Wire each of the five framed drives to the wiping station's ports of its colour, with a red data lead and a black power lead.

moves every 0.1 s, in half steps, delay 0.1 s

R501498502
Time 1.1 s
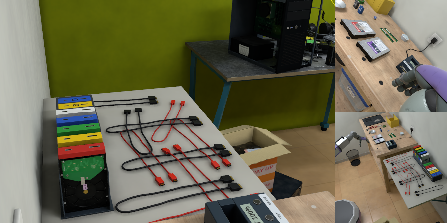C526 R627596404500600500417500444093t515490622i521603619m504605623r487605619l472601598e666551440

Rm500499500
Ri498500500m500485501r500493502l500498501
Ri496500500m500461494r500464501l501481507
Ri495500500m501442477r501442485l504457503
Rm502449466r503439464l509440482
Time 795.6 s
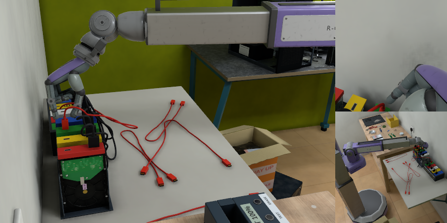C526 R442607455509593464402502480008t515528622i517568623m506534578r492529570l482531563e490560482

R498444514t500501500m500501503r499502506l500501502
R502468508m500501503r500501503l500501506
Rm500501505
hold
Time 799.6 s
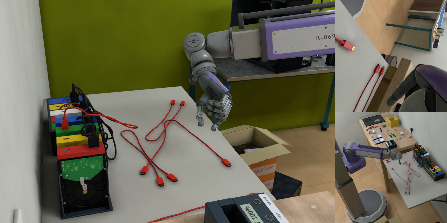C526 R532622469462559429593521469005t515531622i515564622m506536587r491532578l482533570e547577506

R517512503501500497500
R503502501
hold
hold
hold
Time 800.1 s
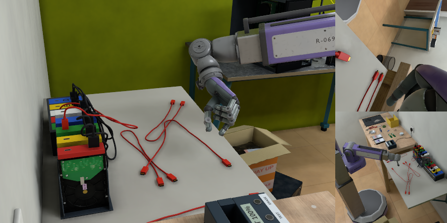C526 R535624470463560429593519468005t515531622i515564622m506536587r491532578l482533570e551580507

hold
R499500498
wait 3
B501499500
B507495500
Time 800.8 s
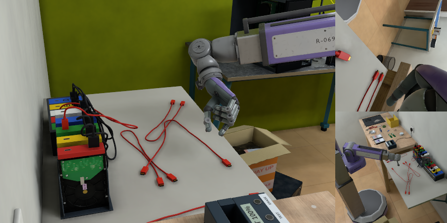C526 R535624470464560429593519468005t515531622i515564622m506536587r491532578l482533570e551580507

B519487500
B532478500
R492504502499500498500 B541471500
R494502501 B545468500
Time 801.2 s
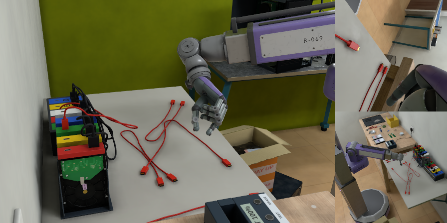C526 R524624470463560429593519468005t515531622i515564622m506536587r491532578l482533570e543580507

B544468500
B537473501
B527480501
B514490500
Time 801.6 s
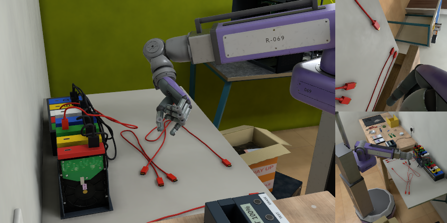C526 R504625470464560429593518468005t515531622i515564622m506536587r491532578l482533570e520580507

hold
hold
hold
hold
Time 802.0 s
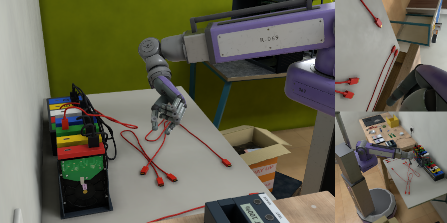C526 R500624470464560429593519468005t515531622i515564622m506536587r491532578l482533570e516580507

R500500500
hold
hold
hold
R484518503499500494500
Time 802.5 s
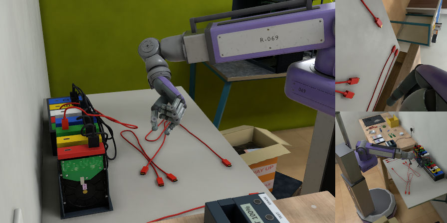C526 R500624470464560429593519468005t515531622i515564622m506536587r491532578l482533570e516580507

R466540507498500486500
R454562511496500482500
R459572511496500482500
R470572507497500488500
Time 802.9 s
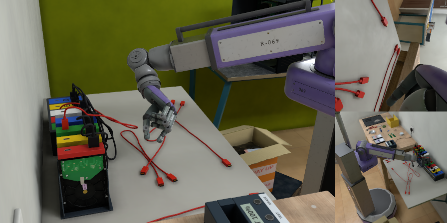C526 R495631471468562428594511468005t515531622i515564622m506536587r491532578l482533570e508587509

R482564504499500494500
R492552502
R496540502
R501524502
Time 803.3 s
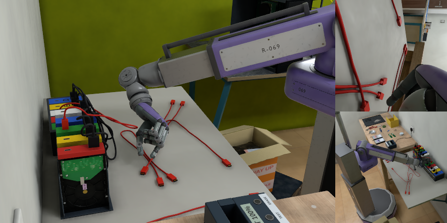C526 R490645472472562427595505468005t515531622i515564622m506536587r491532578l482533570e501600511

R501510502
hold
hold
hold
R496510491505496497500
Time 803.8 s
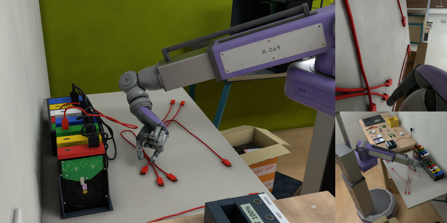C526 R490648473472562427595505468005t515531622i515564622m506536587r491532578l482533570e500603511

R491522485509494496500
R491526485
R497522495504498498500
R500516500
